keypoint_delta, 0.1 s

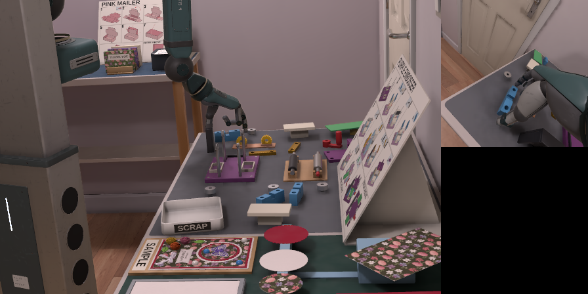R -24 562 1944, 0 98 20, 100 -2 9, 57, tips 15 -2 124, 15 96 125, 6 44 74. Base. Camera 591, -2 30 95, 100 8 0

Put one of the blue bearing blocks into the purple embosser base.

R500502500505500500496500500t500500500i500500500m500500500 B500500500
